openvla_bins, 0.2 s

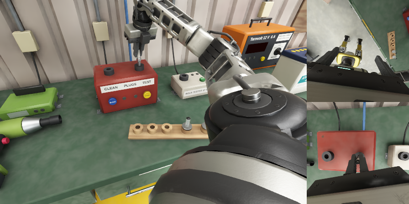R -65 -204 642, -20 54 82, 85 -32 42, 10. L -176 -25 78, 0 79 61, 53 -52 67, 110. Camera 460, 0 -79 -61

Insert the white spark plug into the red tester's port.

128 133 133 127 129 127 0 128 128 128 128 128 128 255
